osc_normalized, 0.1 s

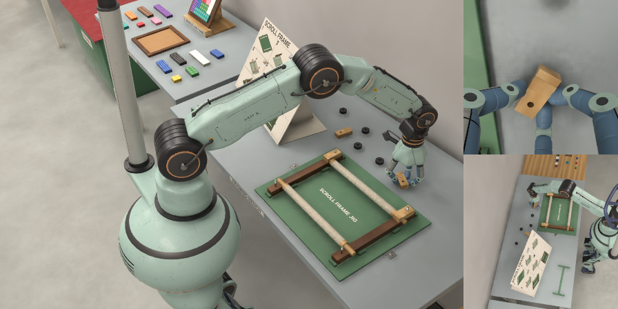R 599 -197 18, 0 -1 -100, 89 -45 0, 20, tips 0 -24 146, 11 11 143, -11 11 143. Base. Camera -274 -829 1047, 33 67 -66, 86 -51 -10

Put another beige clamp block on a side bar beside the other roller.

[0.000, 0.000, 0.000, 0.000, 0.000, 0.000, 0.92, 0.000, 0.000, 0.000, 0.008, -0.005, 0.005, 0.000, 0.000, 0.000, 0.000, 0.000, 0.000]
